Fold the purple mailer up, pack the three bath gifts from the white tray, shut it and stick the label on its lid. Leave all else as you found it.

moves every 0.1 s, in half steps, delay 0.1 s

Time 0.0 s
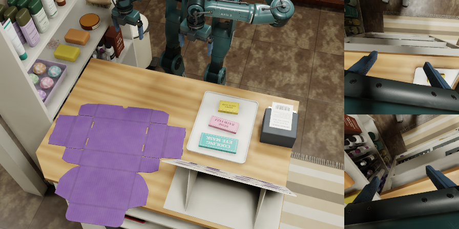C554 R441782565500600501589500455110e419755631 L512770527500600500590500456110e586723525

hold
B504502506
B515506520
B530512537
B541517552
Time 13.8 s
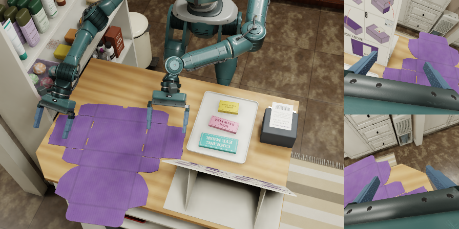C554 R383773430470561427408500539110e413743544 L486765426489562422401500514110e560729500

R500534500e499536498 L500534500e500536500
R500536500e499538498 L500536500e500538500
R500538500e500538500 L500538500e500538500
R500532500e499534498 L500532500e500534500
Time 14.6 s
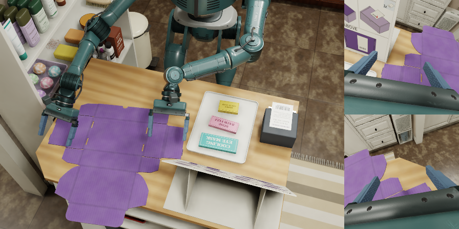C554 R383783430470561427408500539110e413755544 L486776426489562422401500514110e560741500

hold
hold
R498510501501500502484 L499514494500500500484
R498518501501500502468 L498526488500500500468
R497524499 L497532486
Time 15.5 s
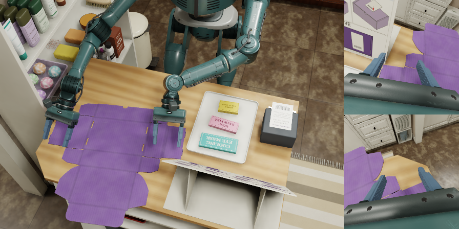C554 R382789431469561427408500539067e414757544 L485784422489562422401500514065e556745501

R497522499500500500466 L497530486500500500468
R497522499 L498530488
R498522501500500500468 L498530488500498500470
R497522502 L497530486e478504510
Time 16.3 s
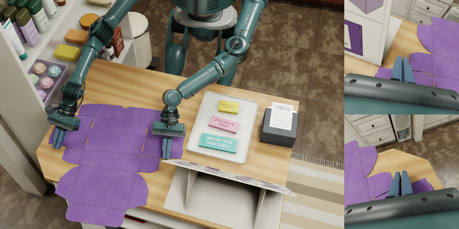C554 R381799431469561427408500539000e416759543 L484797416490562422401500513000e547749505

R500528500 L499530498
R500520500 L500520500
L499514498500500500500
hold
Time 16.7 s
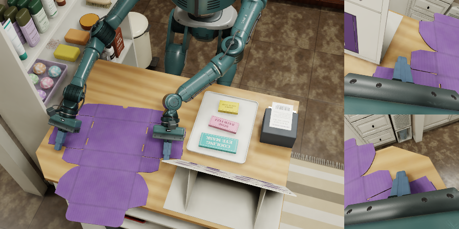C554 R381801431469560426408500539000e417760543 L484800416490561421401500513000e545751506

hold
R502514503 L497510502
R506508506 L493506508
R510506510 L490506515
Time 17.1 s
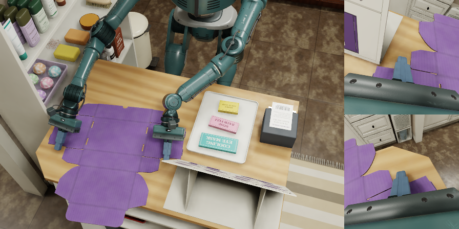C554 R381801431469560426408499539000e416761544 L484800416490561421401500513000e546751506

R518506515 L485506522
R520504519 L481506524
R519504517 L483506523
R512504509502500499500
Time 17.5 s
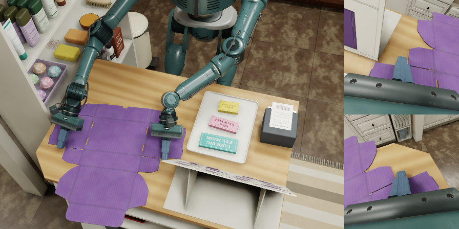C554 R384801434469561427408499539000e413763548 L482800419490561421401501513000e546751506

L494506510
L497506504
hold
B499500499
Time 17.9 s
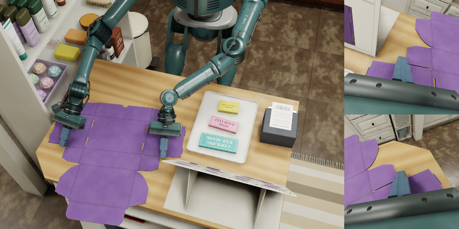C554 R385801435469561427408499539000e413764549 L481800420490561421401500513000e546751506

B493504496
B481512490
B468520483
B458526477
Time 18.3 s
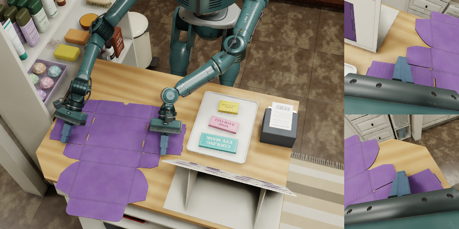C554 R386801444467561428409500541000e417763558 L482800427487561421401500516000e549751511

B453530474
B452531473
R499508503 B454530474
B460526478
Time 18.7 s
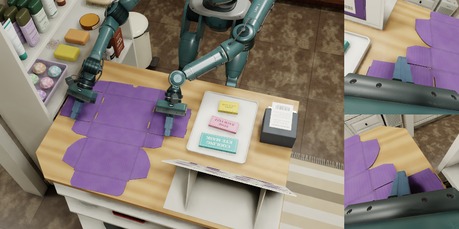C554 R392801473462561431412500548000e432763583 L485800448481560423403500524000e560751526

B471519484
B484510491
hold
hold
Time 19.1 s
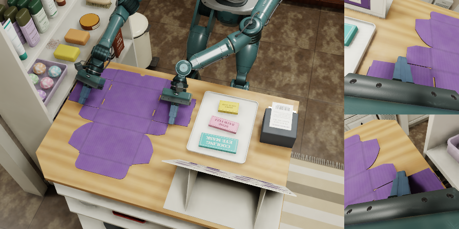C554 R395801485459561432414500551000e438764594 L488800457479561423404500527000e564751532

hold
hold
hold
R497504515507496496500 L510504513510500497500
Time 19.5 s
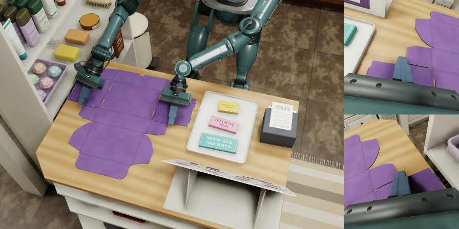C554 R395801484460561432414500551000e438764593 L487800457479561424404500527000e564751532

R497504531514494492500 L519506531518500495500
R503506551524490489500 L526508547527500492500
R514506558531486485500 L523508558534500491500
R520506565532484484500 L523510563535500490500
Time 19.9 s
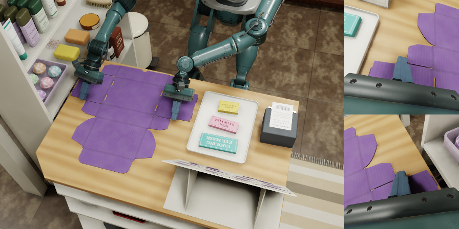C554 R396801494469574440411499545000e433761599 L492800466482574435404500527000e571749528

R523506563532484484500 L522510565535500490500
R523504563533484486500 L522510565535500490500
R521504562533486486500 L521510566535500490500
R518504554530488488500 L519508558529500491500
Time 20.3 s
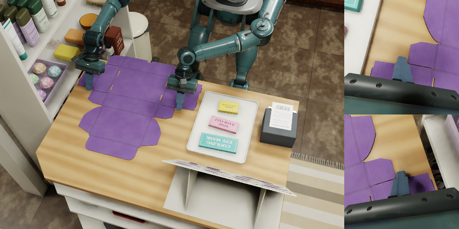C554 R401802507484589457406500534000e429758603 L496801479487589456404500527000e574747526

R515504544526488490500 L515508549526500493500
R511502533519490494500 L511508537519500494500
R506500524514494497500 L508504527513500495500
R499484510508498498500 L508490514510500497500
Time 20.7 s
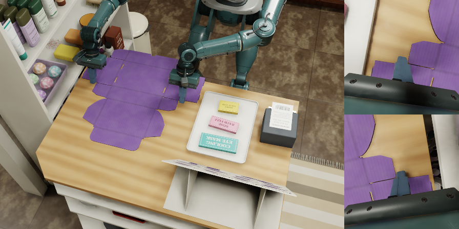C554 R404802515491595469404500527000e428757604 L499801486491594467404500527000e575747526

R492466498 L508470498
R491456491 L508456486
R496458493500496500500 L507456484498504501500
R523474505503470496500 L513462474487516514500
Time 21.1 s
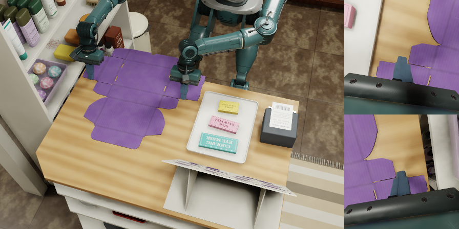C554 R402794514492595470403500526000e428753601 L500794485491595469404500528000e576743525

R556488519505444493500 L523466467474530528500
R574494526506430490500 L529468466469536535500
R577496528508428489500 L527466467468538536500
R576498529508428489500 L525466468468540536500
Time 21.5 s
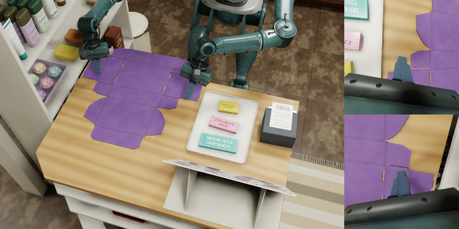C554 R416792519511596475402506480000e427753604 L505787477461581456415487552000e599746521

R576496529508428489500 L526466469469538535500
R575496532508428489500 L527464471469538535500
R572496531508428489500 L527464471469538535500
R563496527506436490500 L525468475472534532500
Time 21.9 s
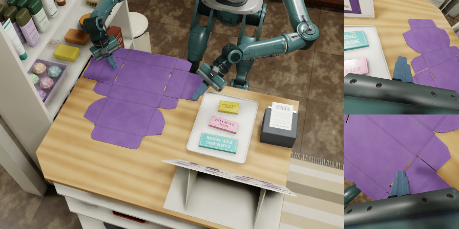C554 R432791525529595492427516433000e428753603 L511779471430556457439483577000e619751524

R554496523505446493500 L521472479475528530500
R547496522505452493500 L520474482478526526500
R544496521505456493500e503490489 L520476482480524522500
R540498519503460494500e500484491 L518476483481520520500
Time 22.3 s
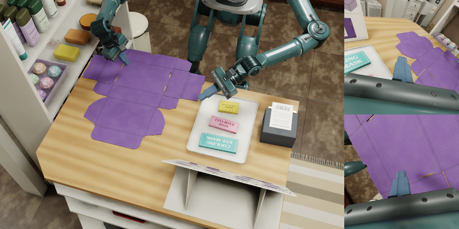C554 R443790530534594507458522412000e429753600 L516773467413534465458486590000e627753526

R537498518504460495500e500478491 L517478486481520520500e495572523
R543496520506456494500e502476487 L520476487478524522500
R550494525507448492500e504472482 L525474484475530525500
R548496524504448491500e505476484 L525472484476528527500
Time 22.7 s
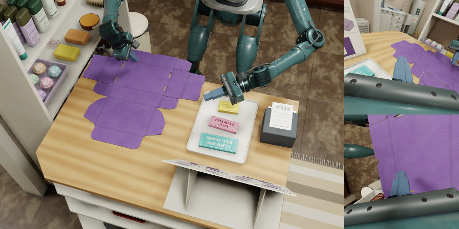C554 R452789535534591522491526404000e429747597 L520768463404515478477495597000e623768531

R526498513502470495500e503486489 L514484492485516518500
R509500504e502496495 L503494498492506507500
R501500502502500499500e501498497
R500500500
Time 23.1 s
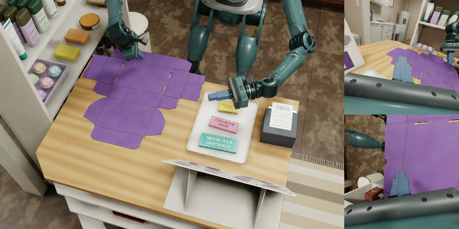C554 R456789537533590528505528404000e429745596 L522766462401505485485501599000e619771532

hold
hold
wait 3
B501501498
B503505488
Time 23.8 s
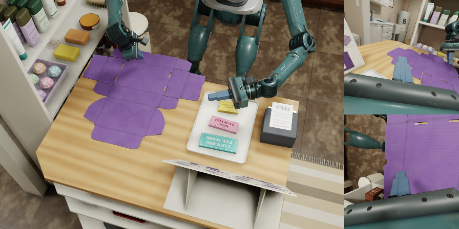C554 R456789537533590528505528404000e429745596 L522766462401506485485501599000e619771532

L501500497 B505512472
B508519455
B511524442
B513526436
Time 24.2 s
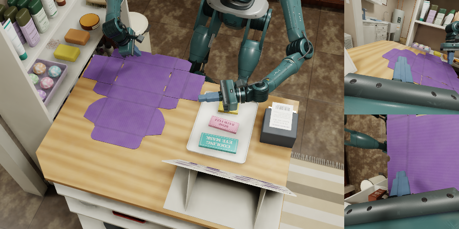C554 R451789543536590523493528404000e432745605 L508766461400506497497501600000e612771519

B513527435
B512525440
B510520450
B507514465
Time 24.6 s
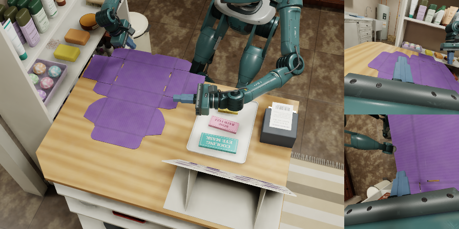C554 R445789554540590517476528407000e438745619 L486766463401505515515501599000e599771501

B503507483
hold
hold
hold
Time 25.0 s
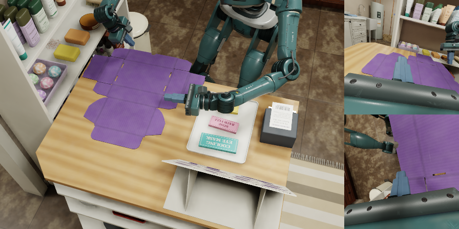C554 R445789556540590515473528408000e439745621 L483766464402506518518501598000e597771498

hold
R500522500e499500498 L513528499500500491500
R500546500e499500503 L525556500497500483500
R499554498500498500500 L526568502497498479500
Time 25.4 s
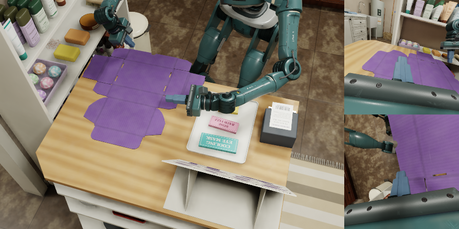C554 R445794556540590516473528408000e439745621 L486772464402512517518501598000e600771498

R499550498 L517564502498498480500
R501544497 L505558502497500483500
R498538497 L497554502498500485500
R496536493 L494532501500500491500
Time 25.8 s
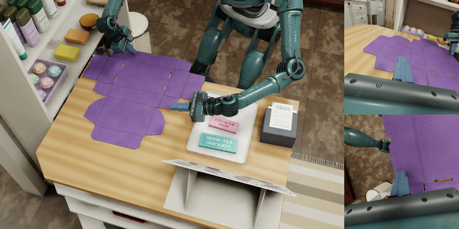C554 R444803556540590516474528407000e440749620 L488784464404525516517500599000e601771498

R498536492 L494512501
R499522494 L472500504499500507500
L448502508502500515500
L437504510503500517500
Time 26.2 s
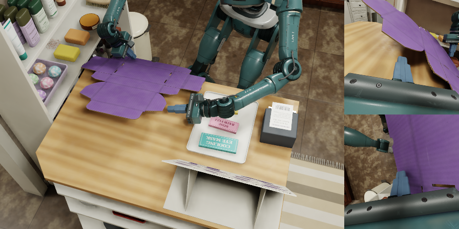C554 R444808554540590516474528407000e441751618 L482786465404521517517500599000e595773500

R500498500 L437504510503500517500
R500486504 L437504510503500519500
R501470506 L441504510503500519500
R502456503498500501500 L463502507
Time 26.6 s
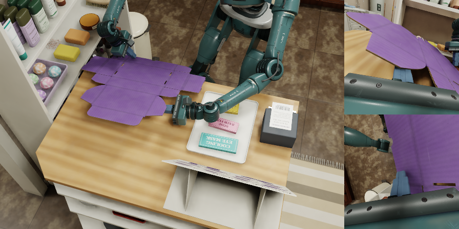C554 R444805555540590516474528408000e440749619 L468787468402507518518500598000e580776505

R503448498497500499514
R501458486493500499500 L502498499500498500500
R499472469487500498526 L502500499
R497482458486502496500
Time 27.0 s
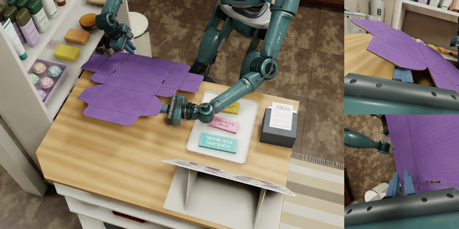C554 R444796552540591511474523406020e439746619 L467787468402506517517500599000e578776506

R497486454484502495523
R496488452482500496500
R496488452483500498521
R496486452483502498500
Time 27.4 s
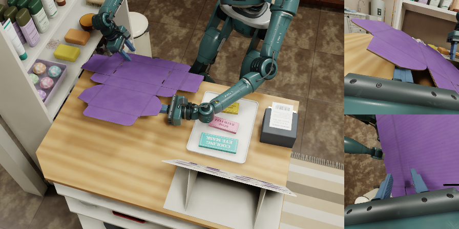C554 R443793542543590500474512404051e441746614 L467787468402506517517500599000e578776506

R497488454483502498516
R497494458485500497500
R498502463487500498504
R496516472492502498500
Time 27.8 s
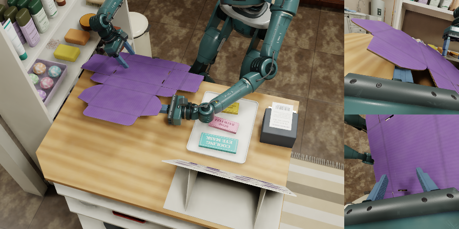C554 R443792533545589489474502404070e443746609 L467787468402506517517500599000e578776506

R496528480
R497536486498500501500
R500538491
R500538496
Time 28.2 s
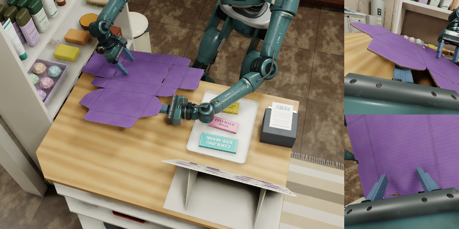C554 R442798529545588487473500404070e444749606 L467787468402506517517500599000e578776506

R497538499
R498532501
hold
hold
